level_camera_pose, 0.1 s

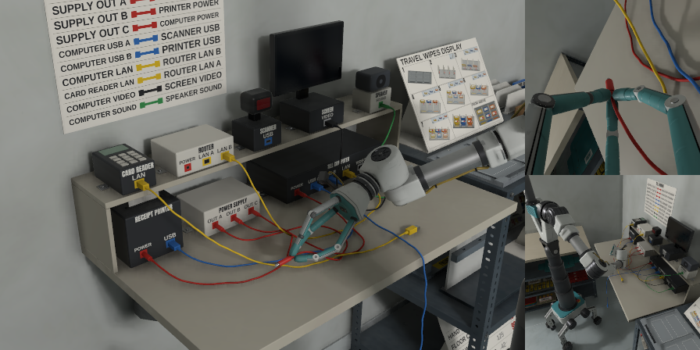R 64 708 1126, -71 44 -55, 35 90 27, 2, tips 0 -9 200, 6 3 200, -6 3 200. Base. Camera 1621, 0 42 91, 100 1 0
R516677531429544445535590527002t500500500i500500500m500500500 B500500500

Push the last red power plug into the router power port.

R515675531425543449535590524000t500503500i493497497m506496497
